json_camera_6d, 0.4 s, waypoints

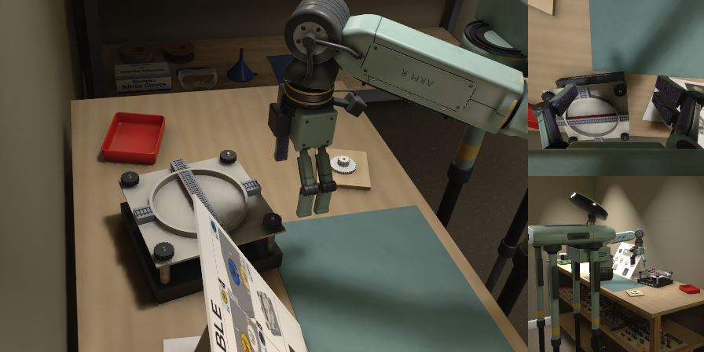R 46 11 872, -7 77 63, 33 62 -72, 114. Base. Camera 703, 7 -77 -63
{"arm": {"position": [0.046, 0.011, 0.872], "rotation": [0.943, -0.151, 0.298, 0.326, 0.616, -0.717], "gripper": 0.114}, "base": [0.000, 0.000, 0.000]}

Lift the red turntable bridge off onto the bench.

{"arm": {"position": [0.024, -0.009, 0.860], "rotation": [0.797, -0.334, 0.503, 0.599, 0.540, -0.591], "gripper": 0.058}, "base": [0.000, 0.000, 0.000]}
